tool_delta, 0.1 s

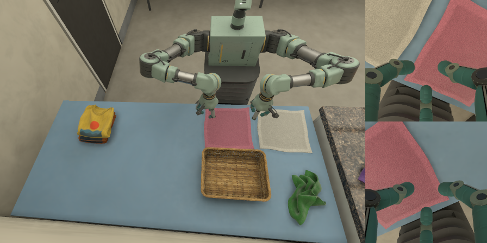R 73 887 557, 0 100 0, -42 0 91, 38, tips 0 -27 146, 23 14 146, -23 14 146. L 327 887 535, 0 100 1, -57 0 -82, 37, tips 0 27 146, 23 -13 146, -23 -13 147. Base. Camera 1835, -6 87 49, 100 7 0

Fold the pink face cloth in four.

R505498539500500498499t500500500i500500500m500500500 L497501540500500499499t500500500i500499500m499499500 B500500500
